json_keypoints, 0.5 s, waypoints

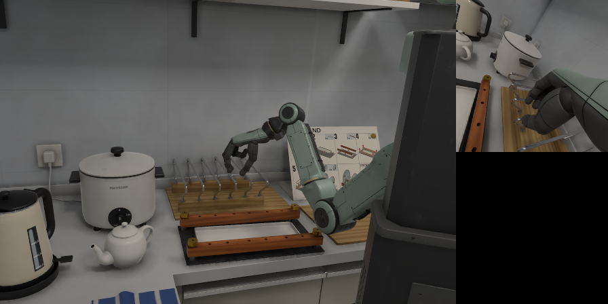R 420 498 178, -5 20 -98, 3 98 20, 24, tips 20 35 149, 31 77 150, 8 78 150, -13 48 79. Base. Camera -761 240 619, 93 23 -30, 25 -97 5
{"arm": {"points": [425.1, 474.1, 295.8, 419.0, 476.4, 174.0, 420.4, 519.3, 182.6], "thumb": [19.7, 34.9, 148.6], "index": [31.1, 77.4, 150.3], "middle": [8.2, 78.0, 150.2], "ring": [-13.3, 48.4, 79.3]}, "base": [0.0, 0.0, 0.000]}

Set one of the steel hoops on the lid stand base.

{"arm": {"points": [612.3, 428.5, 282.6, 602.6, 445.6, 162.2, 582.1, 481.6, 177.1], "thumb": [19.8, 34.5, 148.7], "index": [31.1, 77.3, 150.3], "middle": [8.2, 78.2, 150.3], "ring": [-13.3, 48.4, 79.4]}}
